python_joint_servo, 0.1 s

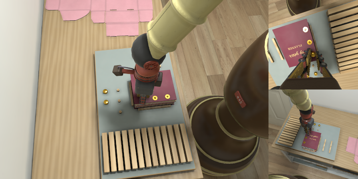R joints 11 21 40 93 0 26 -167, 541 -102 859, 0 0 -100, 41 91 0, 16. Torso joints 279. Base. Camera 670 167 1555, -14 -40 -91, -95 30 1
arm.servo_j([0.198, 0.368, 0.697, 1.615, -0.001, 0.460, -2.915])
arm.gripper.move(0.016)
torso.move(0.279)
base.move(0.000, 0.000, 0.000)

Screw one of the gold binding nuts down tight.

arm.servo_j([0.203, 0.368, 0.697, 1.615, 0.018, 0.457, -2.644])
arm.gripper.move(0.008)
